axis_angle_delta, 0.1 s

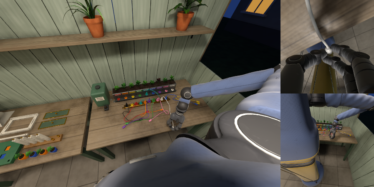R 308 -431 911, -20 18 -96, -68 -74 0, 0, tips 0 -11 175, 15 17 179, -15 -1 173. Base. Camera 126 -41 1736, 61 -26 -75, -40 -92 0

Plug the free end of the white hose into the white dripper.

position: 3.8 -4.9 2.4; rotation: -0.07 -0.92 0.39 7.0; thumb: 0.0 2.3 -1.2; index: 0.0 -3.2 -1.6; middle: 0.0 -1.0 -0.6
base: 0.0 0.0 0.0
